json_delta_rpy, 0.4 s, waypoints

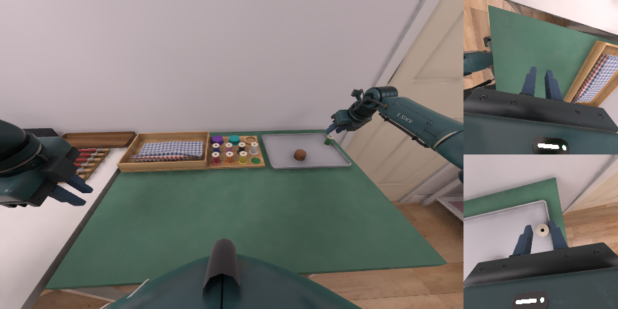R 655 -463 76, 50 0 -87, 2 -100 1, 33. L 317 312 152, 15 0 -99, 99 0 15, 18. Base. Camera 113 -4 437, 75 -3 -66, -4 -100 0

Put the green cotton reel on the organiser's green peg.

{"right": {"position": {"x": -0.3, "y": -0.4, "z": -39.0}, "rotation": {"roll": 0.0, "pitch": 0.0, "yaw": -0.5}, "grip": 0.36}}
